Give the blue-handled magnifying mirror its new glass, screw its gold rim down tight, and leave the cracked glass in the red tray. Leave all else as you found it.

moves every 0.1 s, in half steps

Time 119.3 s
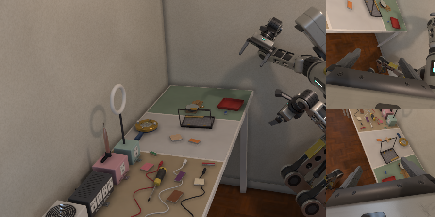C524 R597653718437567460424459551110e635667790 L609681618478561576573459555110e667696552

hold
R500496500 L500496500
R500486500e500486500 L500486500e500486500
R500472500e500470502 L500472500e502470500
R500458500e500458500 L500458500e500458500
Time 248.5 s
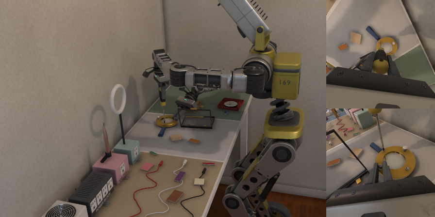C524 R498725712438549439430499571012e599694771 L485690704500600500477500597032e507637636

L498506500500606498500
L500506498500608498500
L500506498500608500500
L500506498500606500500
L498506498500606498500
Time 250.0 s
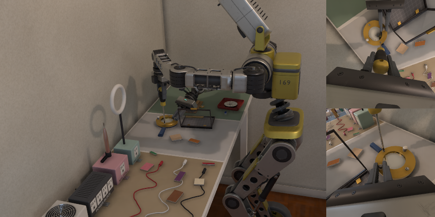C524 R498725712437549439430499571012e599694771 L484690704500600500542500409032e507638636

L498506500500608500500
L496506501500606500500
L496506501500606500500
L496506501500606500500
L496506501500600500500
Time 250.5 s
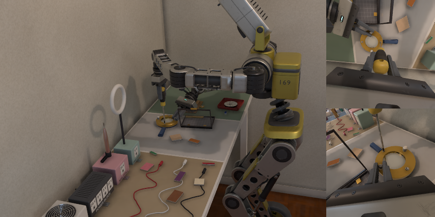C524 R498725712437549439430499571012e599694771 L484690704500600500448500415032e507638636

L498506500500564500500
hold
hold
hold
L498498500
L498490500500494500500
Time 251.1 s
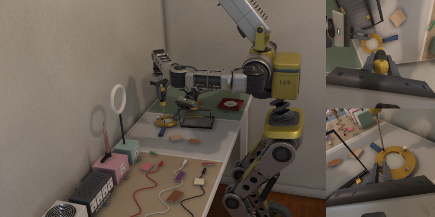C524 R498725712437549439430499571012e599694771 L484689704500600500434500425032e507638636

L498488500500456500500
L498494498500414500500
L498500498500394498500
L498502500500390498500
L500502500500388500500
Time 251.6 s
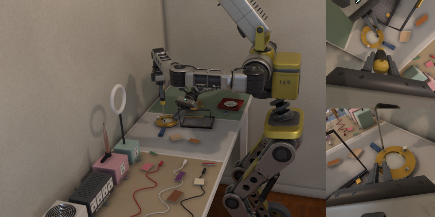C524 R498725712437549439430499571012e599694771 L484688704500600500512500401032e507637636

L500502500500388500500
L500502500500390500500
L500502500500390500500
L500502500500388500500
L498500500500388500500
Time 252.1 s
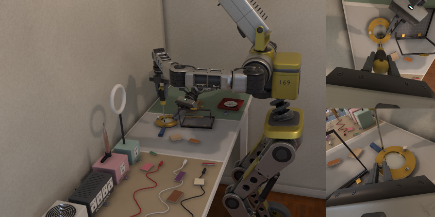C524 R498725712437549439430499571012e599694771 L485688703500600500592500461032e507637635

L498500502500390500500
L500500502500390500500
L500502502500390500500
L498502500500388500500
L498502502500388500500
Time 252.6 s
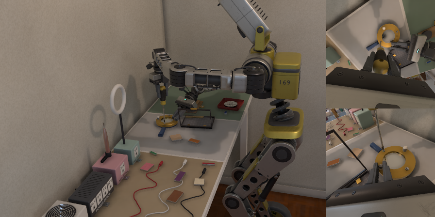C524 R498725712437549439430499571012e599694771 L485688704500600500586500551032e507637636

L498500502500390500500
L498500502500390500500
L498502500500388500500
L498502502502388500500
L498500502502390500500
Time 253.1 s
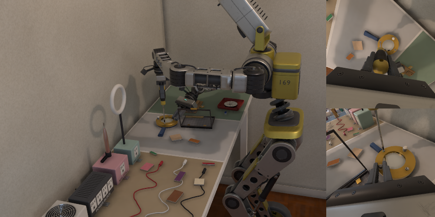C524 R498725712437549439430499571012e599694771 L485688704500600500489500599032e507637636

L496500501500390498500
L496502501500394498500
L498510500500422500500
L500516500500460500500
L498512500500522500500
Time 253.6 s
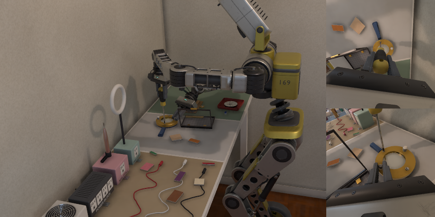C524 R498725712437549439430499571012e599694771 L484690704500600500431500572032e507638636

L498506500500576500500
L500506500500600500500
L500506500500606500500
L500506500500608500500
L500506500500608500500
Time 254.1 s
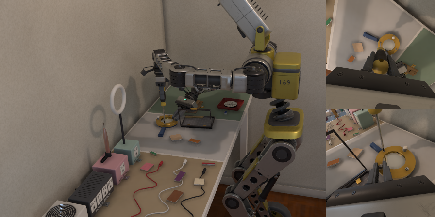C524 R498725712437549439430499571012e599694771 L485690704500600500516500599032e507638636

L500506500500606498500
L498506500500606498500
L500506498500606500500
L500506498500606500500
L498506498500608498500
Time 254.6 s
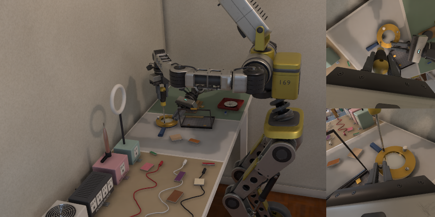C524 R498725712437549439430499571012e599694771 L485690704500600500591500542032e507638635

L498506500498608498500
L498506500500606500500
L498506498500606500500
L498506498500606498500
L498506500500608500500
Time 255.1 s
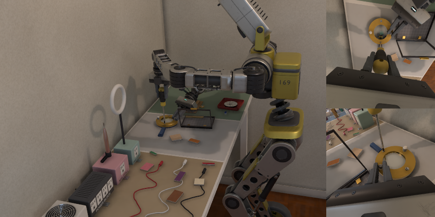C524 R498725712437549439430499571012e599694771 L484690704500600500585500448032e507638635

L498506500500608500500
L498506500500606500500
L498506500498606500500
L496506501498606500500
L496506501500606498500
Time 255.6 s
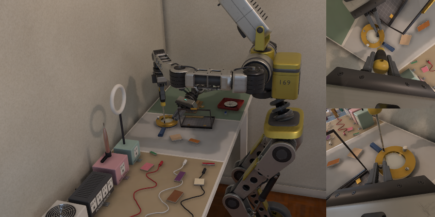C524 R498725712437549439430499571012e599694771 L484690704500600500504500400032e507638636

L496506501500606498500
L498506500500608500500
L498506500500600500500
L498506500500562500500
L498506500498524500500
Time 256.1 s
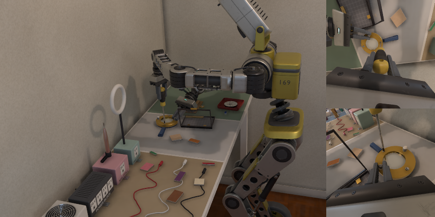C524 R498725712437549439430499571012e599694771 L484690704500600500434500425032e507639636

hold
hold
L498498500
L498490500500492500500
L498488498500454500500
L500494498500414500500
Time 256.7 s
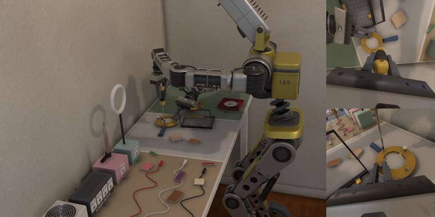C524 R498725712437549439430499571012e599694771 L484688704500600500445500417032e507638636

L500500500500394500500
L498502500500390500500
L498502500500388500500
L500502500500388500500
L500502500500390500500
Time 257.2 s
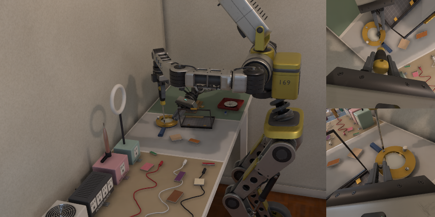C524 R498725712437549439430499571012e599694771 L484688704500600500542500409032e507638636

L500500500502390500500
L500500500502388500500
L500502500500388498500
L498502500500390498500
L498502502500390500500
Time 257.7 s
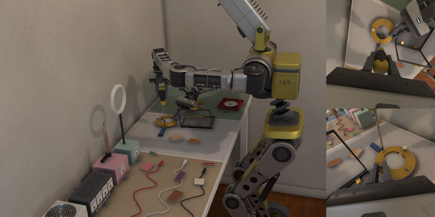C524 R498725712437549439430499571012e599694771 L485688704500600500600500491032e507638636

L500500502500388500500
L500500502500388500500
L498502500500390500500
L498502500500390500500
L498502502500390500500e501488504
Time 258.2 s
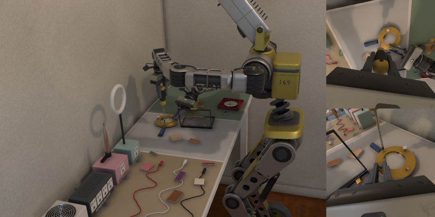C524 R498725712437549439430499571012e599694771 L485688704500600500558500581032e507637635

L498500502500388500500
L498500502500388500500
L498500500500390498500
L496500501500390498500
L497502503500394500500
